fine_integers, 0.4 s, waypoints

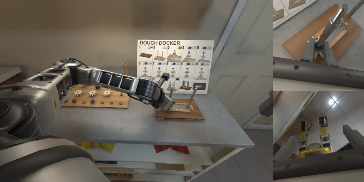R 319 -121 289, 0 0 -100, 0 -100 0, 110. L 481 122 50, 66 -25 -71, -36 -93 0, 20. Base. Head 35 40. Camera 109 49 413, 63 44 -64, 57 -82 0
31868,-12112,28851,-31415,-4,-6,11000,48141,12211,4991,27327,-5066,11339,1962,0,0,0,6123,6967

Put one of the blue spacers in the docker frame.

31892,-12119,28839,-31415,-2,2,11000,48141,12203,4888,27236,-5216,11304,6481,1,-3,-10,6118,6967
